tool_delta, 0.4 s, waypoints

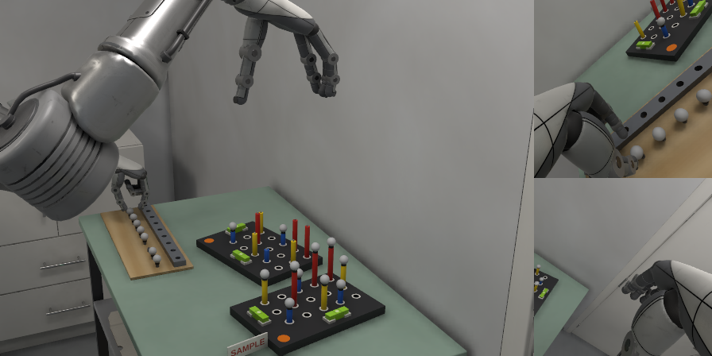R 18 228 941, 0 100 0, 92 0 40, 104, tips 9 -10 133, 25 112 135, 7 113 135, -11 113 131. L -356 728 1716, 0 100 0, -97 0 -25, 14, tips 15 -29 134, 17 -72 135, 7 -47 80, -11 -43 71. Base. Camera 792, 0 36 93, 100 0 0

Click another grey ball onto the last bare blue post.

R500499500 L500499527500500500501t500500500i500500499m500500500r500499500 B500500500
